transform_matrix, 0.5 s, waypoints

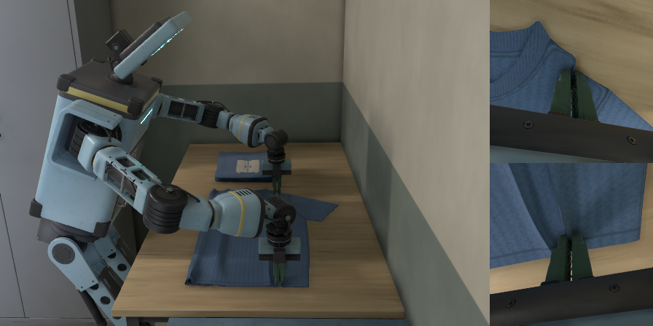R 558 -348 15, 0 0 -100, 100 -2 0, 4. L 564 285 15, 0 0 -100, 100 -1 0, 4. Base. Camera 529 -1630 831, -4 94 -34, 100 3 -3
right matrix: 0.024 1.000 0.003 0.558 1.000 -0.024 0.000 -0.348 0.000 0.003 -1.000 0.015; gripper: 0.004
left matrix: 0.013 1.000 0.005 0.564 1.000 -0.013 0.002 0.285 0.002 0.005 -1.000 0.015; gripper: 0.004
base: 0.000 0.000 0.000

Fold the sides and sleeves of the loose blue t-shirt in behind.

right matrix: 0.020 1.000 0.007 0.556 1.000 -0.020 0.001 -0.348 0.001 0.007 -1.000 0.019; gripper: 0.000
left matrix: 0.022 1.000 0.005 0.562 1.000 -0.022 -0.005 0.285 -0.004 0.005 -1.000 0.019; gripper: 0.006
base: -0.001 0.000 0.000
